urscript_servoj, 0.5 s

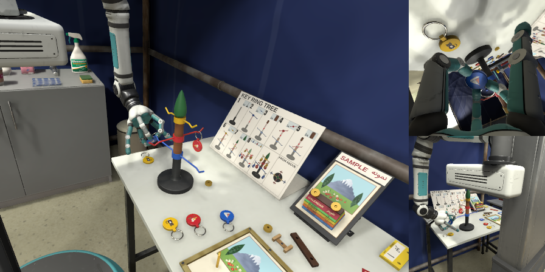R joints -31 76 99 122 -58 -6, 434 14 851, 3 -83 -56, 4 -56 83, 36, tips 0 -28 132, 99 -32 141, 16 20 132, -15 20 132, -90 -29 145. Torso joints 879. Base. Camera 35 -673 1291, 62 64 -45, 76 -64 11
servoj([-0.5428, 1.3291, 1.7269, 2.1209, -1.0163, -0.1040])
rq_move(197)
set_thumb([0.000, -0.028, 0.132])
set_index([0.099, -0.032, 0.141])
set_middle([0.016, 0.020, 0.132])
set_ring([-0.015, 0.020, 0.132])
set_little([-0.090, -0.029, 0.145])
set_torso([0.879])
set_base([0.000, 0.000, 0.0000])

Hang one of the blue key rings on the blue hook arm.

servoj([-0.5108, 1.3760, 1.7203, 2.0420, -0.9984, -0.0696])
rq_move(220)
set_thumb([0.000, -0.020, 0.128])
set_index([0.101, -0.032, 0.140])
set_middle([0.011, 0.012, 0.128])
set_ring([-0.011, 0.013, 0.127])
set_base([0.000, 0.000, 0.0001])
